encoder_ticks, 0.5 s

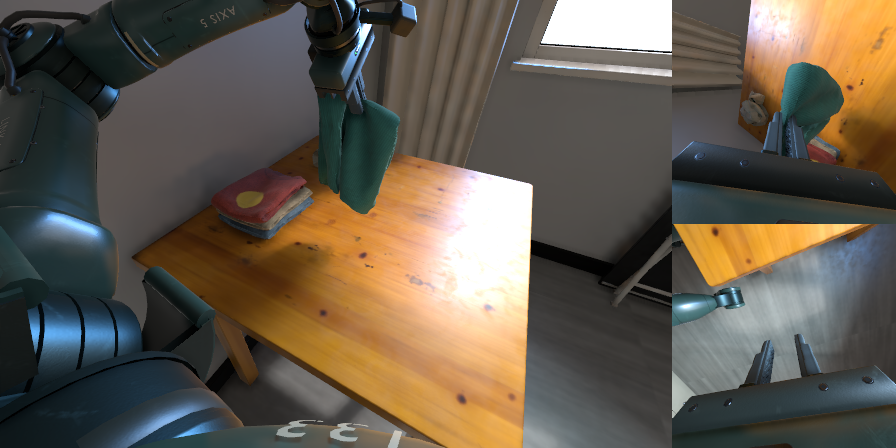R joints 96 52 -85 111 -83 97 -30, 423 -212 914, 0 1 -100, 100 -1 0, 30. L joints 121 60 -94 105 -97 85 -38, 524 301 1073, 58 6 -81, -80 -12 -58, 7. Torso joints 282. Base. Head 35 40. Camera 99 49 1220, 63 44 -64, 57 -82 0
3137,2638,1083,3311,1103,3156,1708,30,3423,2729,976,3242,946,3017,1620,7,282,0,0,2048,2446,2504

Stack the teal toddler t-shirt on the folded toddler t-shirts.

3137,2637,1083,3310,1103,3156,1708,30,3395,2811,986,3194,903,2944,1497,5,282,0,0,2048,2445,2504
